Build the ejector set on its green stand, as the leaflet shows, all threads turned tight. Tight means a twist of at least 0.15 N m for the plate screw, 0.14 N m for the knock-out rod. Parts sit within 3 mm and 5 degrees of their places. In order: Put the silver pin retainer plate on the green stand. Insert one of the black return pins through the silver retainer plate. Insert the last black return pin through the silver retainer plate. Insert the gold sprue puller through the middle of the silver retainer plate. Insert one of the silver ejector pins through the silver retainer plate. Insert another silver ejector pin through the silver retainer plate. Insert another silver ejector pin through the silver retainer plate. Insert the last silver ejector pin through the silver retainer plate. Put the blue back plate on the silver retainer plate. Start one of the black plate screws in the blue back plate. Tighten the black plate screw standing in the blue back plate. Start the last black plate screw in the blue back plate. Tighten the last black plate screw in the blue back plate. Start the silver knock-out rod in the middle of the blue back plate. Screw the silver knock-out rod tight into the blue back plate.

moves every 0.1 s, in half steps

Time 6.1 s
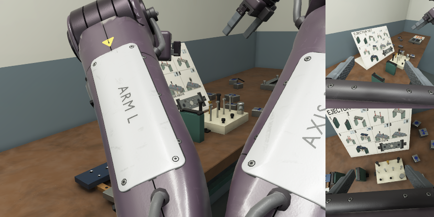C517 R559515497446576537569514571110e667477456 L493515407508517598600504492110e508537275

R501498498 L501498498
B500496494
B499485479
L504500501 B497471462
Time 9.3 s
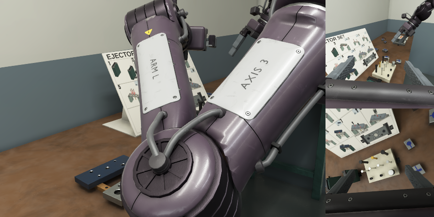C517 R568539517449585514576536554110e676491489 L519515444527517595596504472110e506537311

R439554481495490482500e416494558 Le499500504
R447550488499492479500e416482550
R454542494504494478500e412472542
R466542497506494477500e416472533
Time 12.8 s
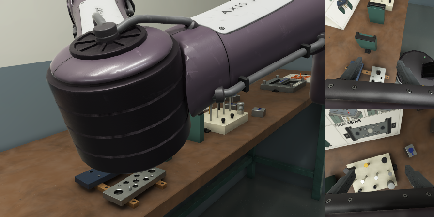C517 R552556521481595523578500562110e638478504 L494554413528579554585506447076e495513305

L472560459472508513500e478482527
L475556464474508514500e483492524
L480552468476508512500e485496525
L481548470478506511500e485494525
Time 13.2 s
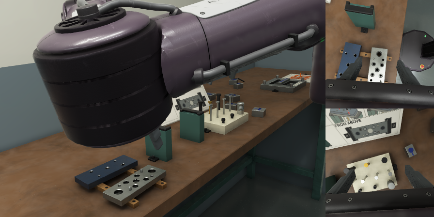C517 R552556521481595523578500562110e638478504 L488566406524590537581503442076e492509310

L481544472481506509500e484494527
L484538475481506509500e487498524
L492522485e491500518
hold
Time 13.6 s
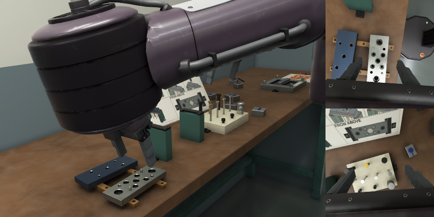C517 R552556521481595523578500562110e638478504 L485573402520594526579500439076e490508313

hold
hold
hold
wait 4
L504498499
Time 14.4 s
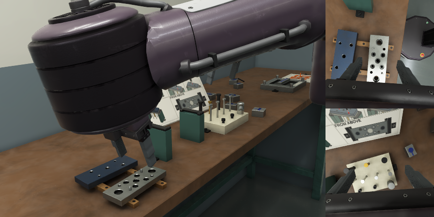C517 R552556521481595523578500562110e638478504 L486573402520594526579500439076e490508313

hold
hold
hold
R501516513500500500460 L498524499499500502497e495496509
R499534527502500501460 L494548500e495496509
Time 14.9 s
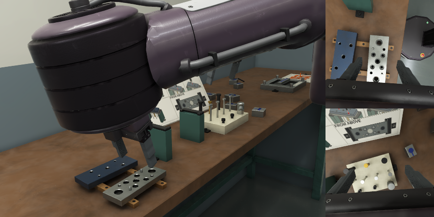C517 R552557522481595523578500562110e637478504 L486575402520595526579500439076e489508313

R498550531502500501460 L493556502500500500500e495498509
R498554529 L498554501
R500546516500500500460 L501546498
R501532502500500500460 L503536497
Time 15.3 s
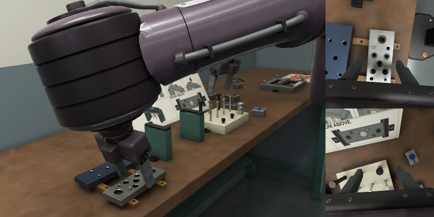C517 R551568528482595524578500562069e635482505 L484587403520595526579500439073e489509314

R503516497499500502460 L501518496
R503504497
hold
L502498501
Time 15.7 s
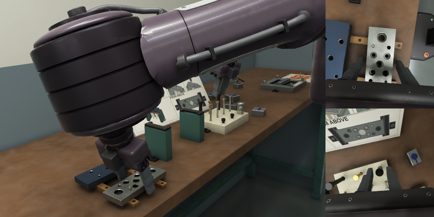C517 R551571528481595524578500562029e635483505 L484589402520595526579500439073e489510314

L502498501500500500460
L502498499500500500460
L502498499500500500460
hold
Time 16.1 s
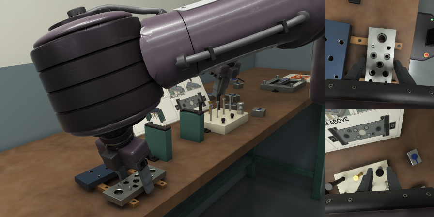C517 R551571528481595524578500562029e635483505 L485589402520595526579500439058e489510314

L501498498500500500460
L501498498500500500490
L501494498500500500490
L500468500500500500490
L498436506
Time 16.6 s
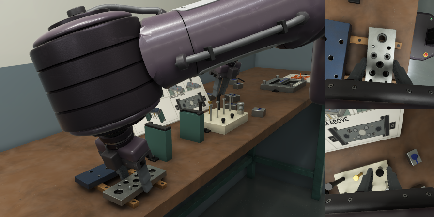C517 R551571528481595524578500562029e635483505 L484587402520595525579499439056e489509314

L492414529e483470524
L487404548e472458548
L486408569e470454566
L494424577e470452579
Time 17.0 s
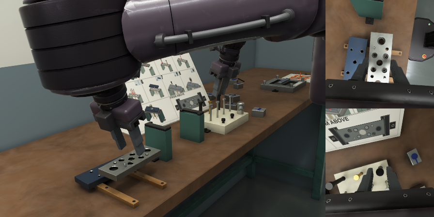C517 R551570527481595524578500562029e635483505 L482569412520595526579500439046e484501323

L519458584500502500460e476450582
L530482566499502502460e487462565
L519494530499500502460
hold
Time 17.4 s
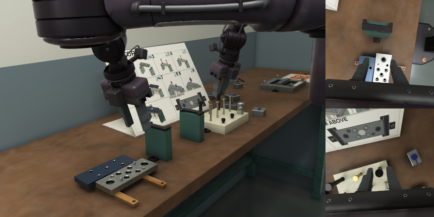C517 R551571528481595523578500562029e636483505 L485563426519595525579500438046e481493335

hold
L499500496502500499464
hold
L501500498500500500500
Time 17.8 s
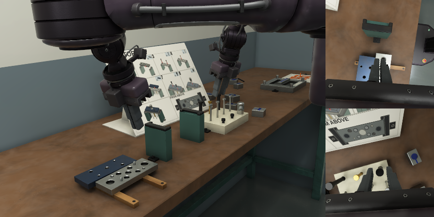C517 R551570528481595524578500562029e635483505 L485563425520594526579500438002e481493334

hold
L502500499500500500540
L507514498500502500540
L515536500500502500540e500500508
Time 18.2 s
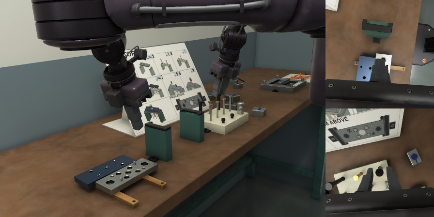C517 R551571528481595524578500562029e635483505 L485563426520595526579500438000e481494335

L518548501502502501540e498502506
L518550501502504501540
L519554499501504498540
L518552501501504498540
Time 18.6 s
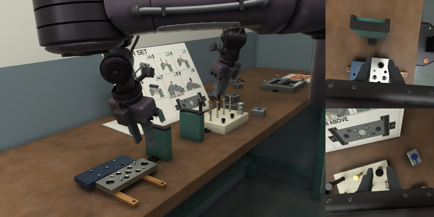C517 R551571528481595524578500562029e636483505 L489576426521594525577500436043e481496336

L513546499502502501527
L507536498
L503526497
L501520498
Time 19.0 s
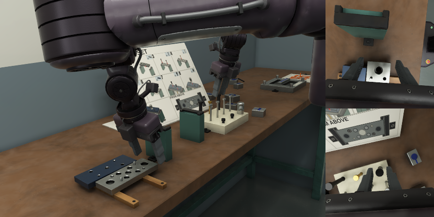C517 R551571528481595524578500562029e636483505 L491584426521594526576500435070e481500336

L500518500
L500518500
L502512499
hold
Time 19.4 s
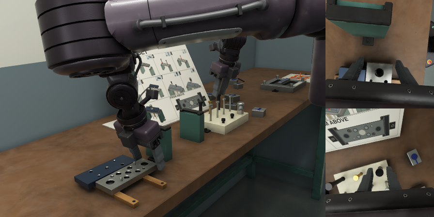C517 R551571528481595524578500562029e636483505 L491588426521594526576500435070e481502337

hold
hold
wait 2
L499498498
hold
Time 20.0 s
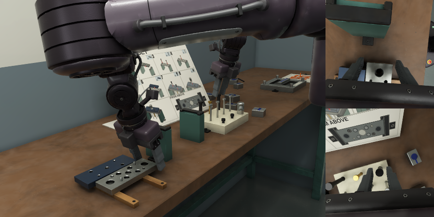C517 R551571528481595524578500562029e636483505 L491588426521594526576500435070e481502337

L501498496
L501498496
hold
L501498498500500500460
L502498499500500500460
L502498499500500500460
hold
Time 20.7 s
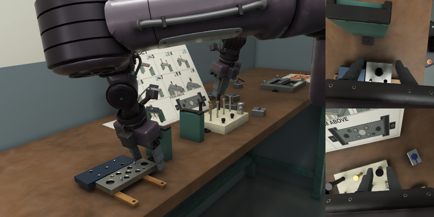C517 R551571528481595524578500562029e636483505 L491588426521594526576500435070e481501337

L501500498500500500460
L501500498500500500490
L501500498500500500490
L508500492500500500490
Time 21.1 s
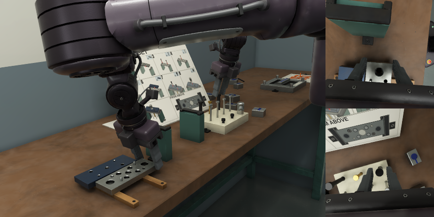C517 R551571528481595524578500562029e636483505 L491588426521594526576500435056e481501337

L519500484
L527500476
L528498474
L520498480
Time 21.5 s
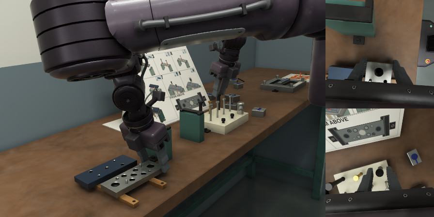C517 R551571528481595524578500562029e636483505 L495588422521594526576501435056e482502333

hold
hold
hold
L501498498500500500515
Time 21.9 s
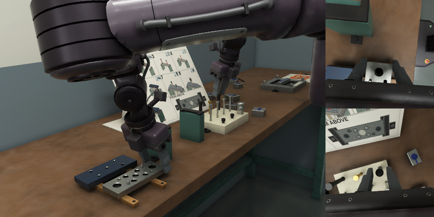C517 R551571528481595524578500562029e636483505 L496588422521594525576500435056e482502332

hold
hold
hold
L501498496
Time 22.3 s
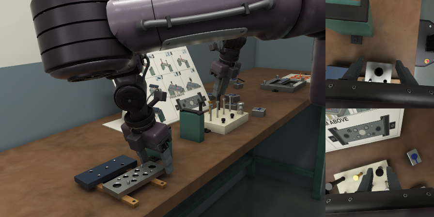C517 R551571528481595524578500562029e636483505 L496588422521594525576500435071e482502333

L490492485
L475486470
L462490457500504500500
L454498448500506500500
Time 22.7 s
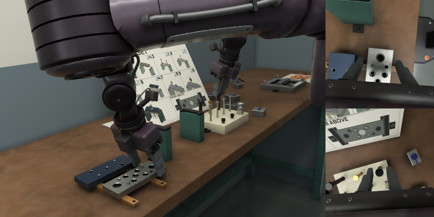C517 R551571528481595524578500562029e636483505 L489586415522594525575500434071e483500327

L459508454
L472516465498502499500
L485514479498502501500
hold
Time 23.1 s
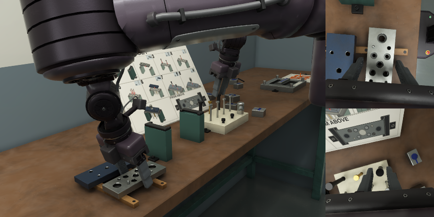C517 R551571528481595524578500562029e635483505 L484589408522595524574500432071e484500323

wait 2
L502498499500500500460
L502498499500500500460
L502498499500500500460
hold
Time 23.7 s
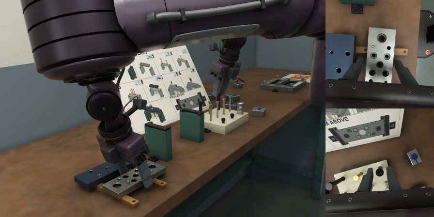C517 R551571528481595524578500562029e635483505 L484589408522595524574500432071e484500323

hold
L501500498502500501460
L501498498500500500490
L500476500500500500490
